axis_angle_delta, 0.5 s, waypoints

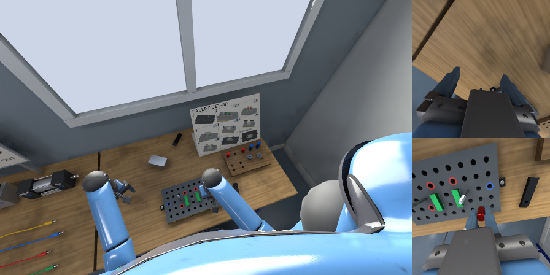R 313 -103 89, 0 -1 -100, 5 -100 1, 19. L 396 290 124, 0 0 -100, 64 -77 0, 94. Base. Camera 99 -20 901, 55 -16 -82, -27 -96 0

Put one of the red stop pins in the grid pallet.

right position: -1.0 11.9 -0.1; rotation: 0.94 0.33 -0.01 0.6; gripper: 0.0
left position: 0.1 0.0 0.0
base: 0.0 0.0 0.0
